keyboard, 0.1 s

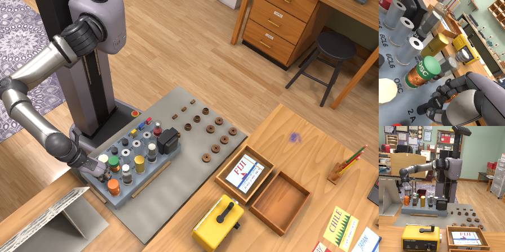R -197 978 443, 3 100 3, 96 -2 -28, 15, tips 13 25 104, 21 52 106, 5 53 105, -8 36 47. Base. Camera 1089, 9 82 56, 99 -11 0

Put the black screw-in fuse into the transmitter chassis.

> x15
